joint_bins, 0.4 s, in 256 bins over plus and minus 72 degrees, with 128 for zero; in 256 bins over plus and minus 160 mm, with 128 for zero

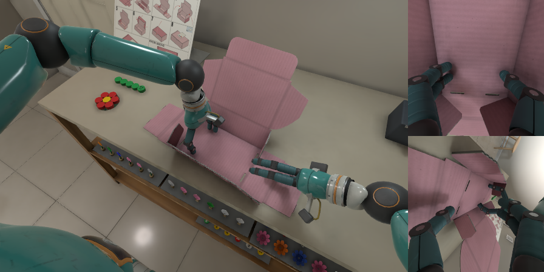R joints 51 76 -33 106 130 -49 -98, 481 -158 826, 10 87 -48, -41 47 78, 79, tips 0 -48 146, 12 48 147, -12 47 147. L joints 115 48 -91 94 96 -68 62, 524 52 779, 1 -10 -99, -99 12 -2, 87, tips 0 53 145, 12 -51 147, -12 -51 146. Torso joints 373. Base. Camera 206 -155 1320, 49 31 -81, 48 -87 -4

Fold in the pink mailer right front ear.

121 141 126 136 142 134 156 159 128 128 128 128 128 128 128 128 128 128 128 128 128 128 128 128 177 128 128 128 128 128 128 128 128 128 128 128 128 128
